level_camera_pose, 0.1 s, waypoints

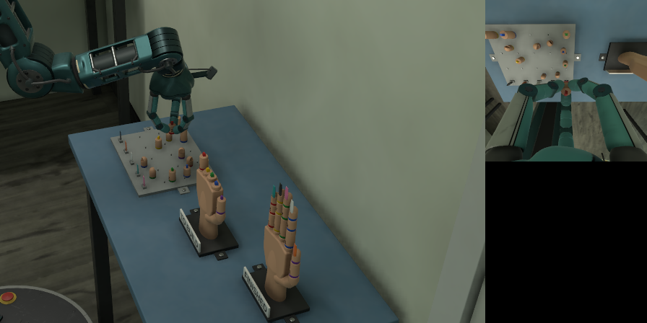R -112 926 1418, 0 100 0, -13 0 -99, 9, tips 0 -12 151, 11 6 151, -11 7 151. Base. Camera 1088, 3 58 81, 100 -5 0
R472731605500600500487500401009t500500500i500500500m500500500 B500500500

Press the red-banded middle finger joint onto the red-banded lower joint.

R477725595500600500448500415046t500537471i459476457m541476457
